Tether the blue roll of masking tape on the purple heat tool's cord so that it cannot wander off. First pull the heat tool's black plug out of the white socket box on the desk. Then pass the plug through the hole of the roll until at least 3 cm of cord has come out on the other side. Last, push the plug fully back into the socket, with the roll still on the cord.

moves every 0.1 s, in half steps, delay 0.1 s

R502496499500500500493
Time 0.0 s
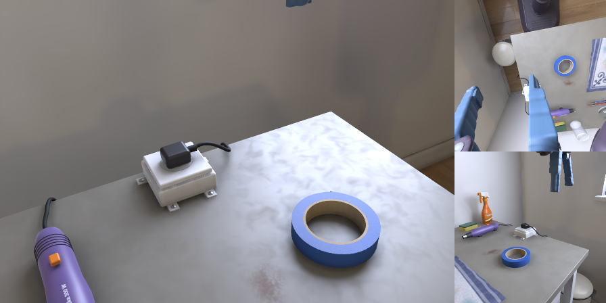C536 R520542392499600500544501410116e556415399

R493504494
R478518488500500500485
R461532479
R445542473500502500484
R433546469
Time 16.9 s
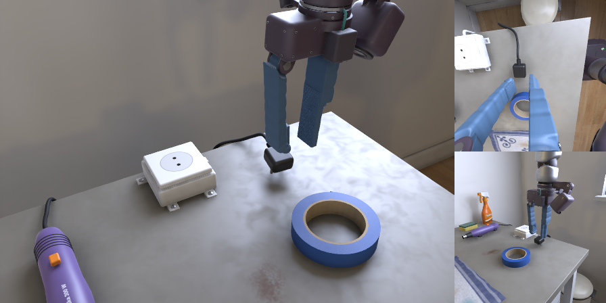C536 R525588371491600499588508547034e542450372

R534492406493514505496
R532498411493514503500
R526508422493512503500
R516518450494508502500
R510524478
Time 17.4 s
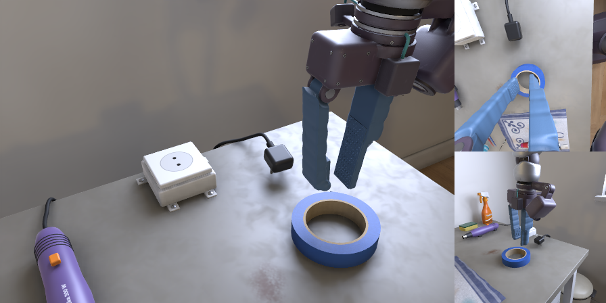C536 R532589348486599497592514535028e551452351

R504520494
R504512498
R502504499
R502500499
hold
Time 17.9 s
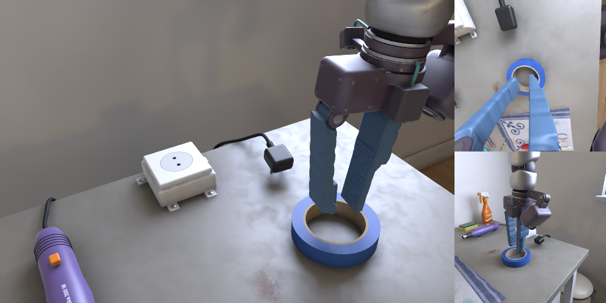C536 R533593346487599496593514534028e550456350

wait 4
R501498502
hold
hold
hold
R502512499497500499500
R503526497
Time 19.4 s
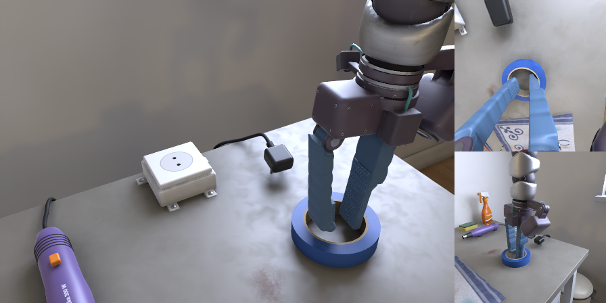C536 R533601345487599495593514534028e547464348

R501500502500500500517
hold
hold
hold
hold
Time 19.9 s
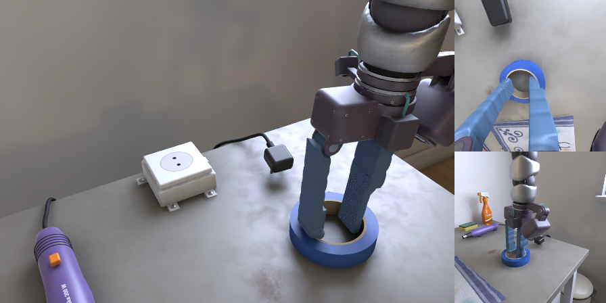C536 R533602346488599495593514534043e547465348

hold
R502492499
R502484499
R503474501
R503470501
R503470501
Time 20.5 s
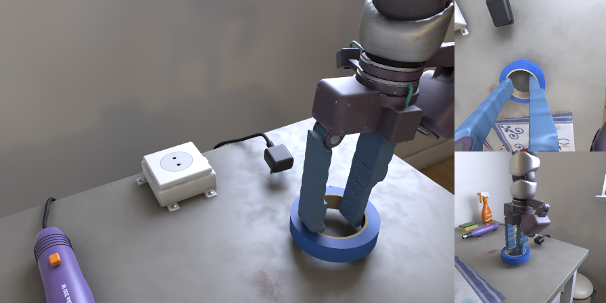C536 R533598345487599495593514534043e548460349

R503474501
R501484502
R500494500
hold
hold
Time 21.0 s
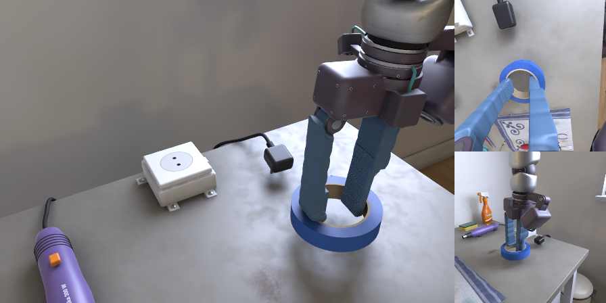C536 R533595346488599495593513534043e549457350

hold
R500470504
R495448515503500501500
R485448543513500499500
R472458574523502499500
R460468592528502499500
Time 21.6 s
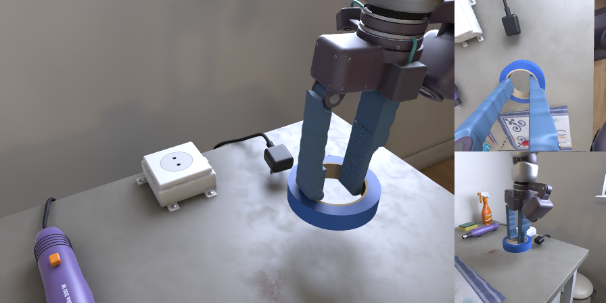C536 R530586352488599501593511535043e550448354

R460476601532502500500
R457480600533502501500
R463484587531502502500
R477498559522502502500
R488512529512500502500
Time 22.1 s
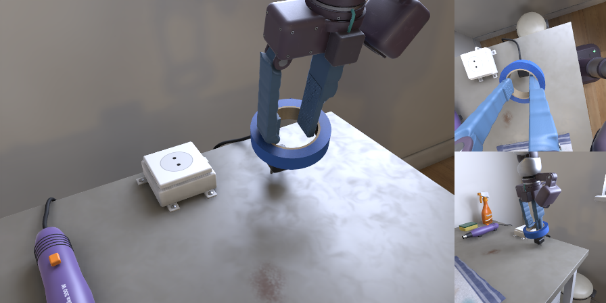C536 R520581377490596526594501535043e546449356

R495514513
R499508507503500503500
R500502504
R501500502
hold
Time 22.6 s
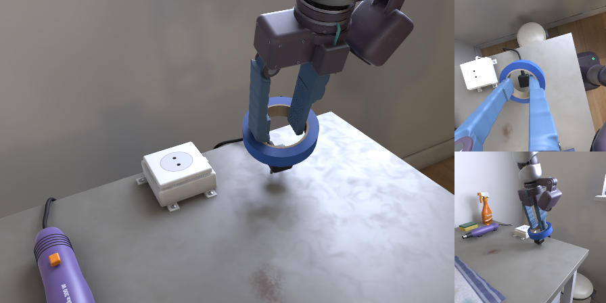C536 R519585379489595529594500535043e545453354

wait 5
R502496499
hold
hold
R503496501
R503498501
R502504499
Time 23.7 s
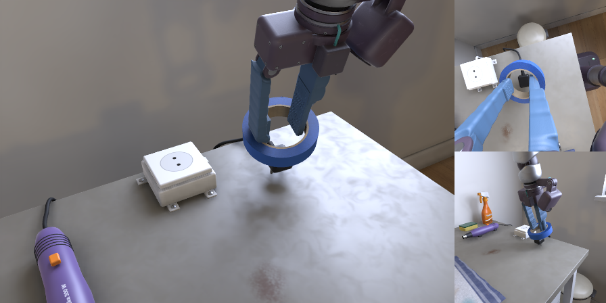C536 R519585379489595530594500535043e545453354

R503512497499498498500
R503518497
R500522500500500500500
R499522503
R500522506
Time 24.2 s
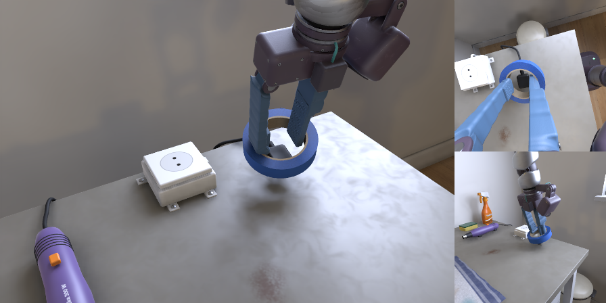C536 R519591379489595530593499535043e543458353

R503520507
R502518506
R501514502
R500508500
R500504500
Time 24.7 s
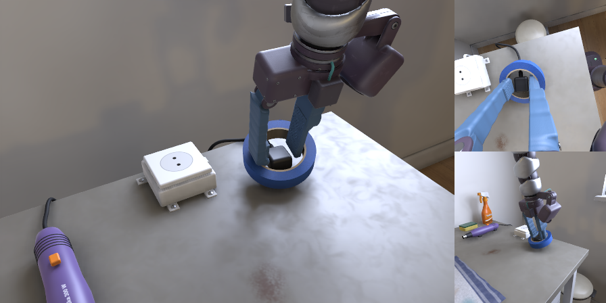C536 R519596380489595530593499535043e542463353

R500502500
R500500500
hold
hold
hold
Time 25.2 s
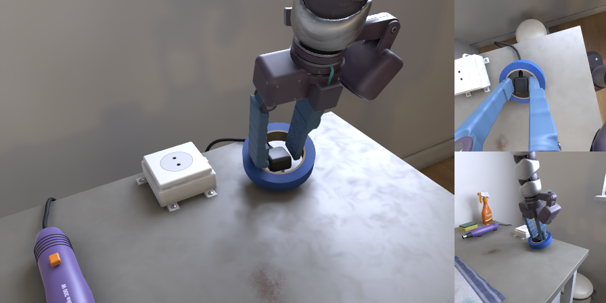C536 R519597380489595529593500536043e542464352

hold
hold
hold
R497498499
R495500498
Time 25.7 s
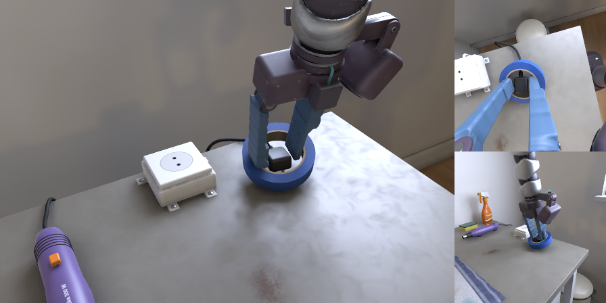C536 R518597380489595529593500536043e542464353

R495500498
hold
R499498498
R500498500500500500490
R500498500500500500490
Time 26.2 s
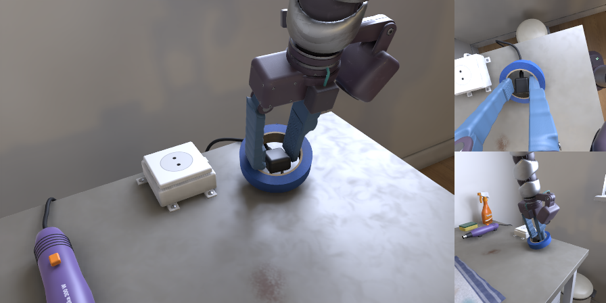C536 R517597379489595530594499535042e541464353

R500498500500500500490
R502498499500500500490
R503498501500500500490
R501498502500500500490
hold
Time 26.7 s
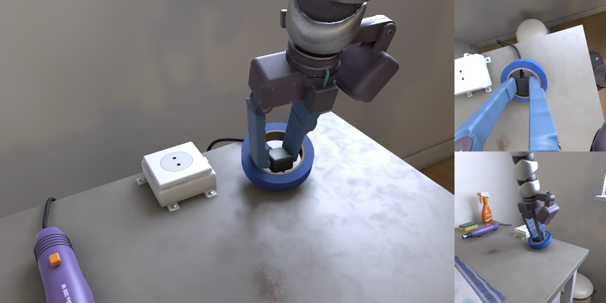C536 R517597379489595530594499535035e541464353

hold
hold
hold
R504484494
R506470489
R508460484
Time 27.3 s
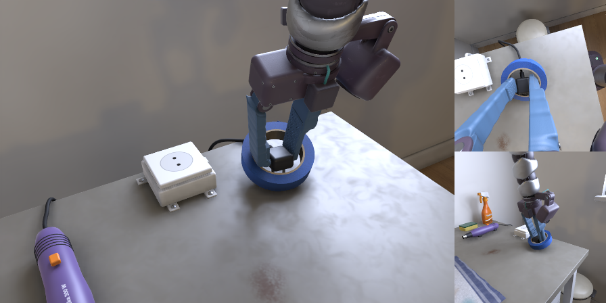C536 R518594378489595530594500535035e542462352

R508458482500500500500
R500458480e512466488
R489460479
R474464480500502500500
R465472484500508500500
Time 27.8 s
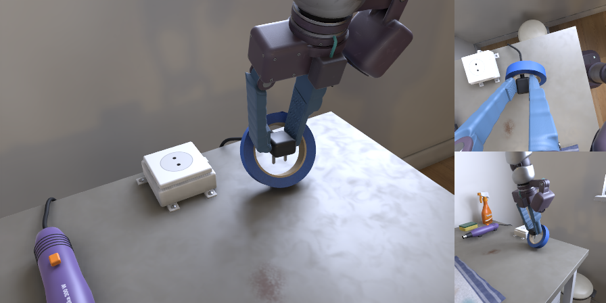C536 R515584373489595530594500535035e544453351

R470482491500520500500
R477488497501528502500
R478492498501534502500
R479496502500534500500
R477496501499532503500
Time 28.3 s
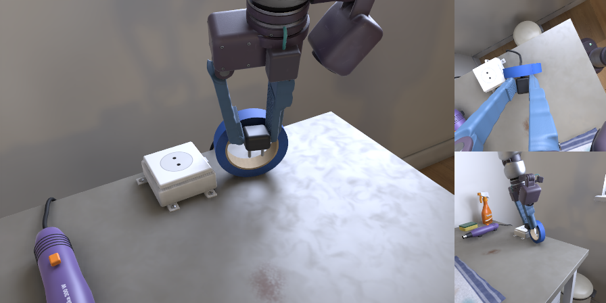C536 R507581372499595531600499509035e536454355

R480496504501534502500
R479496502501534502500
R480496504500534500500
R479496502498534501500
R479496502498534501500
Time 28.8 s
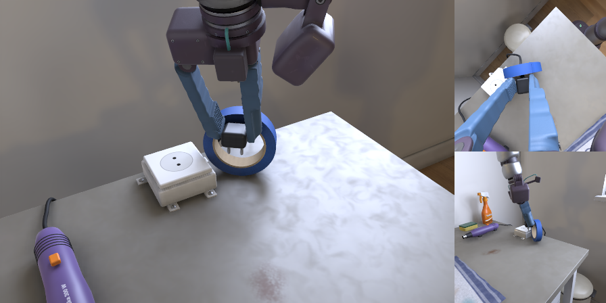C536 R502581372509595529597498475035e528458359

R477496503501534502500
R479498502501534502500
R481498501500534500500
R479496502500534500500
R477494503501534502500
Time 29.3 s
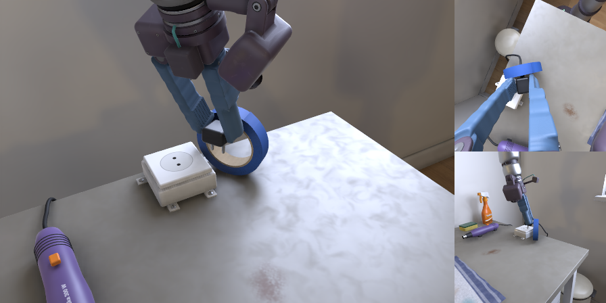C536 R495581373518595524584498445035e521464364

R479496502501536502500
R478496500500534500500
R480496500500534500500
R478496500500534500500
R478500500500534500500
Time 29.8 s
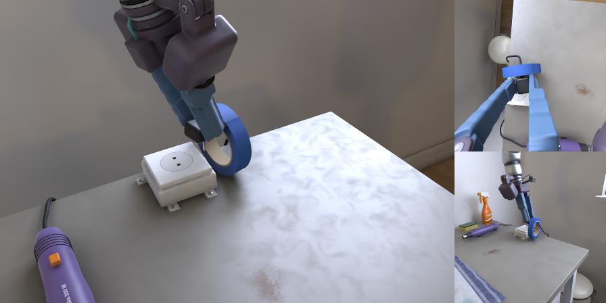C536 R489581374526595516560497420035e516471369

R474498500500530500500
R471500499501524502500
R473504498501514502500
R475504497
R480506498
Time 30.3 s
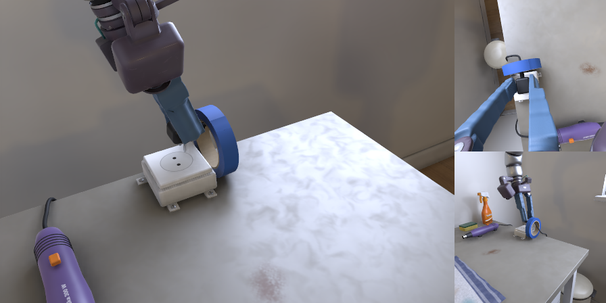C536 R481582373528595511544497410035e512483371

R488502498
R496500500e491522515
R500496500e491508515
Re496508510
R504498500
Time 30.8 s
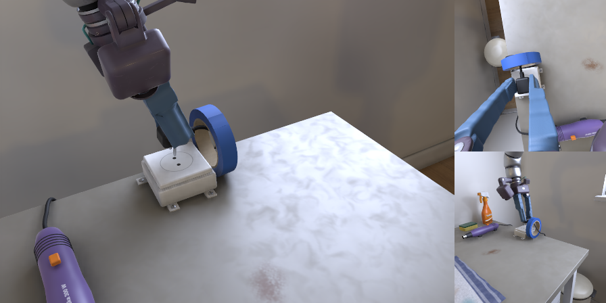C536 R479584373528595511545497411035e511487373

hold
hold
hold
hold
hold
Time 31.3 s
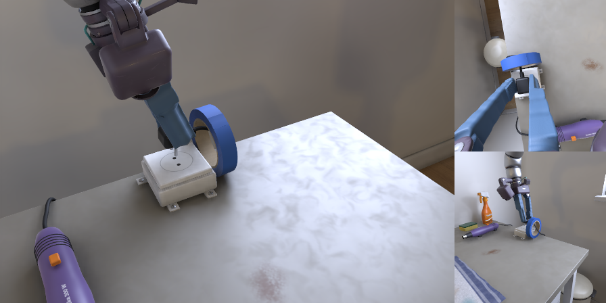C536 R479583373528595510545497411035e511486373

hold
hold
hold
hold
hold
hold
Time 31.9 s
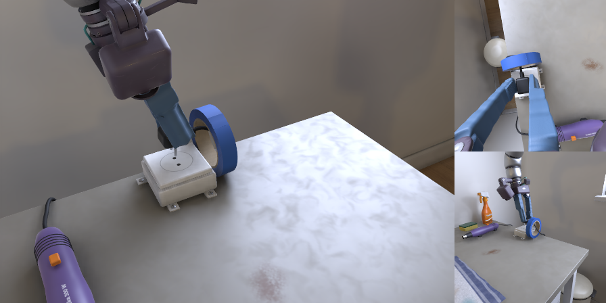C536 R479583373528595511545497411035e511486373

hold
R508488503
R513482505
R516480506
R522488506
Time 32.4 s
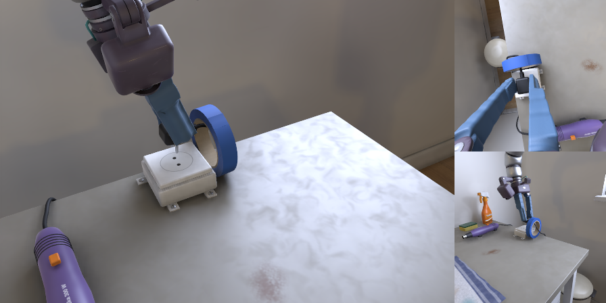C536 R481581374528596511545497411035e511480374

R519488505
R522492506
R519494505
R516494502
R513494501
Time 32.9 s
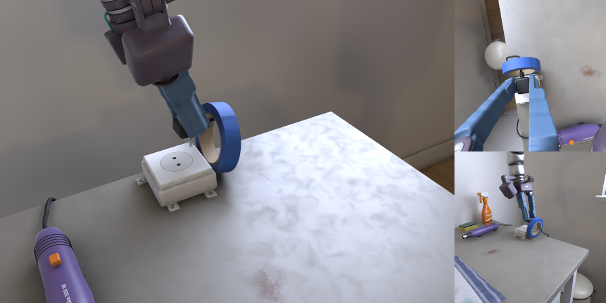C536 R485580375527596510545497411035e513472375

R509496501
hold
R503496501502500499500
hold
hold
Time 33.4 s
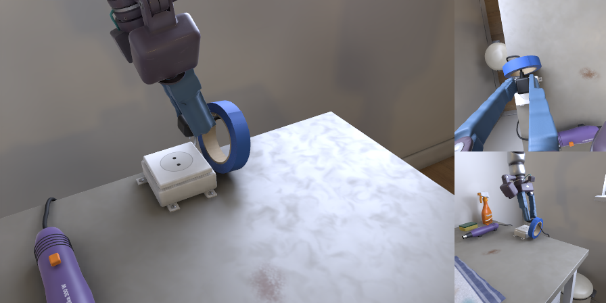C536 R487580376528595511545497411035e513472374

hold
hold
hold
hold
hold
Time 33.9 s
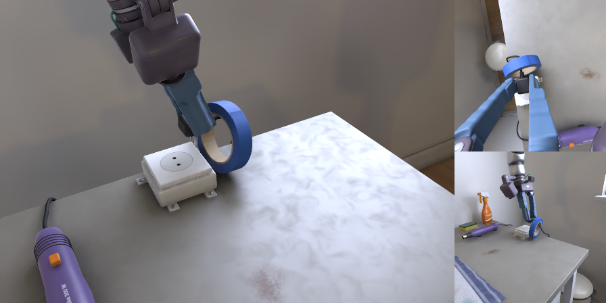C536 R487580376528595511545497411035e513472374

hold
hold
R513498501
R528500504
R530500505
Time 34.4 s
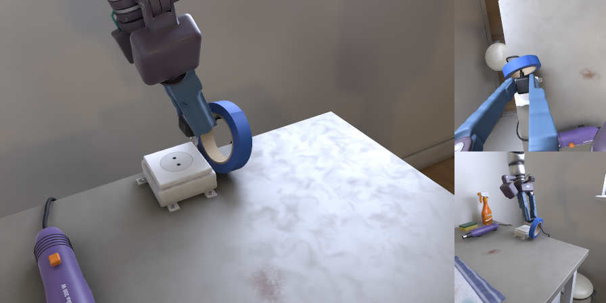C536 R488581376528595511545497411035e514470375

R530500505
R528502504
R533506506
R530504505
R528504504
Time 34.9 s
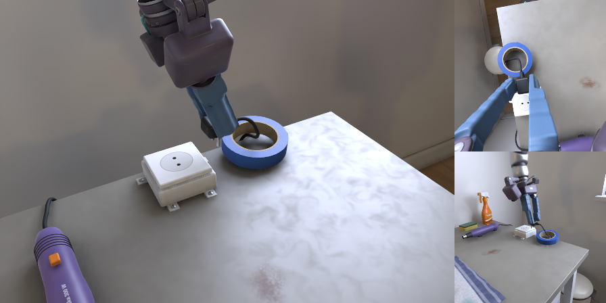C536 R496583377528595511545498411035e517466375

R526506504
R523508503
R523510503
R521510504
R514502503
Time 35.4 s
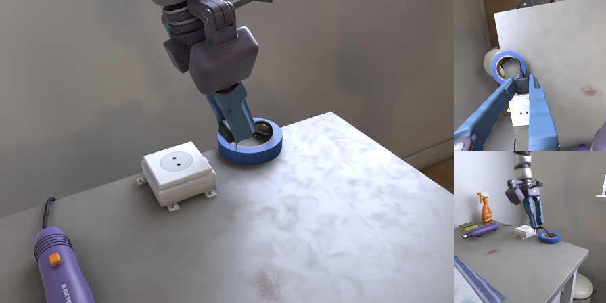C536 R502586379528595511545498411035e518465376

R507498501
hold
R502498499
hold
hold
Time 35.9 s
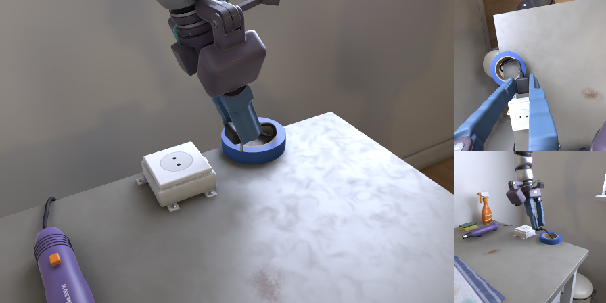C536 R503587379528595511545497411035e518465376

hold
hold
hold
R495488483
R488480466
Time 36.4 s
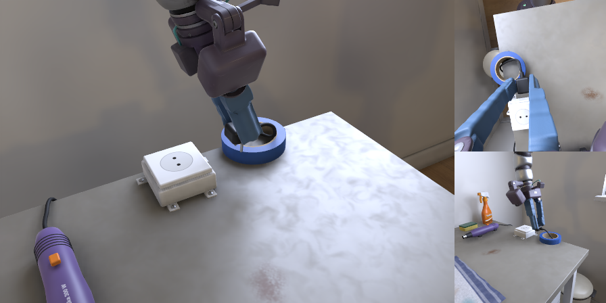C536 R503587379528595511545497411035e518465375

R481478460500500500500
R475480461498500501500
R463486468494502502500
R449490476493502503500
R448498489493502503500
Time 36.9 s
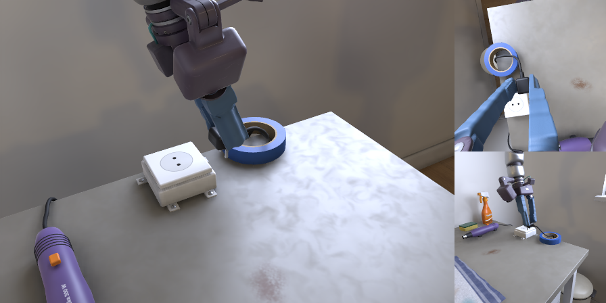C536 R495582369528596509544496410035e516468371

R452502500493502503500
R454502510495502504500
R466504518
R473504518
R480502515
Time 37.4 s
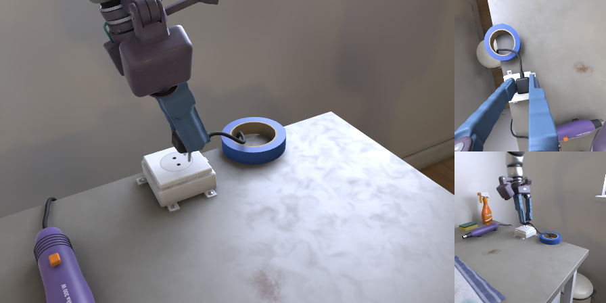C536 R483584370526596505543493410035e511478375

R491504510
R492500508
hold
R501496502
hold
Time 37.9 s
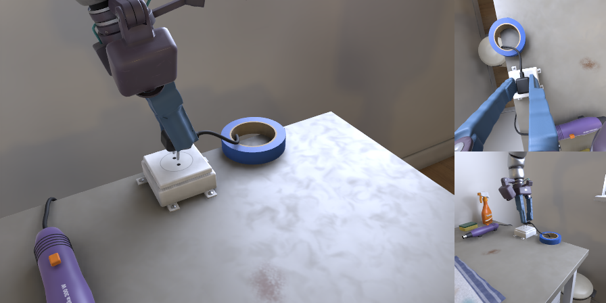C536 R480585373526596505543493410035e511481376

R502496499
hold
hold
hold
hold
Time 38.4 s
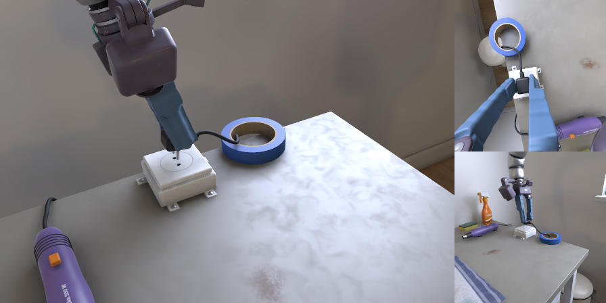C536 R480585373526596505543493410035e511481376

hold
hold
R502502499503498501500
R502510499503498503500
R502512499
